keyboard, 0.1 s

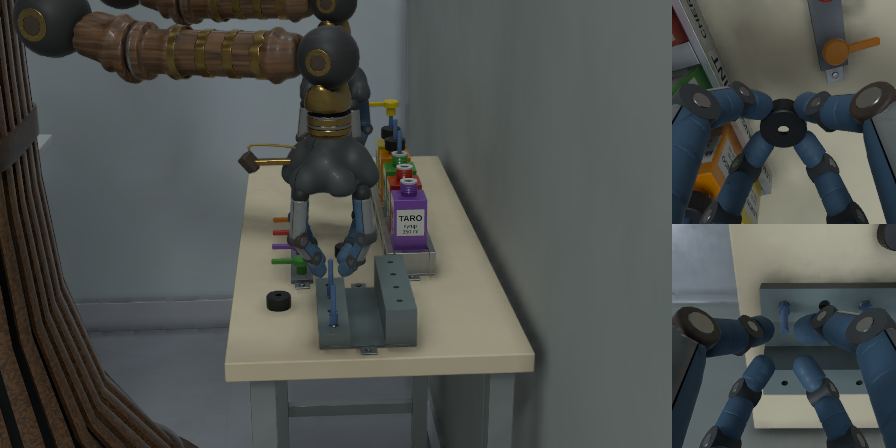R -14 531 1337, 0 100 0, 68 0 73, 30, tips 0 -24 179, 25 0 179, 0 25 179, -25 0 179. L -8 519 1796, 0 100 0, -85 0 -53, 30, tips 0 25 179, 25 0 179, 0 -25 179, -25 0 179. Base. Camera 656, 0 34 94, 100 1 0

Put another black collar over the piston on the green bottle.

L> d8 r12 s1 q10 x15
